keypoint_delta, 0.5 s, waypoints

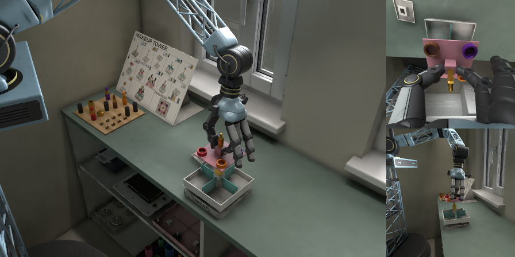R 87 792 980, -12 98 -17, 72 -3 -69, 20, tips 0 -24 175, 30 98 175, 0 19 178, -30 96 176. Base. Camera 1009, 0 59 80, 100 0 0

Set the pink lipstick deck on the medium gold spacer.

R500546502510500486489501507t500519493i500500500m500471487r500501500 B500500500
